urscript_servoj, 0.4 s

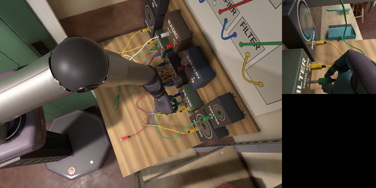R joints 10 63 13 88 90 -43 16, 653 -122 116, 63 -2 -78, -31 -92 -23, 2, tips 14 34 124, 16 58 126, 7 45 62, -10 43 56, -22 42 51. Torso joints 839. Base. Camera 404 -233 892, 15 27 -95, 92 -38 4
servoj([0.1798, 1.1023, 0.2254, 1.5289, 1.5768, -0.7507, 0.2775])
rq_move(249)
set_thumb([0.014, 0.034, 0.124])
set_index([0.016, 0.058, 0.126])
set_middle([0.007, 0.045, 0.062])
set_ring([-0.010, 0.043, 0.056])
set_little([-0.022, 0.042, 0.051])
set_torso([0.839])
set_base([0.000, 0.000, 0.0000])

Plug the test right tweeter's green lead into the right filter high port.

servoj([0.1798, 1.1051, 0.2228, 1.5242, 1.5652, -0.7424, 0.2768])
rq_move(255)
set_thumb([0.016, 0.046, 0.121])
set_index([0.018, 0.046, 0.122])
set_ring([-0.011, 0.043, 0.056])
set_base([0.000, 0.000, 0.0003])
